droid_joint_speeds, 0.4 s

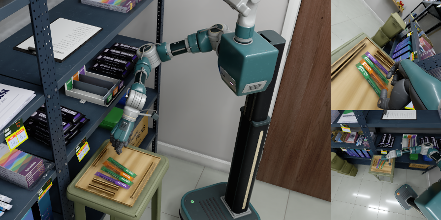R joints 65 28 -82 92 47 -53 24, 589 41 307, 11 -6 -99, 71 71 3, 16, tips 17 25 107, 17 69 108, 6 43 74, -10 40 66, -22 39 59. Torso joints 773. Base. Camera 971 1300 1536, -33 -72 -61, -92 38 5

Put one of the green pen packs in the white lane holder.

[-0.07, -0.18, -0.02, -0.26, -0.07, 0.11, -0.04, 0.83, 0.000, 0.000, 0.000, 0.000, 0.000, 0.000, 0.000, 0.000, 0.000, 0.000, 0.000, 0.000, 0.000, 0.000, 0.000, 0.000, 0.000, 0.000, 0.000]
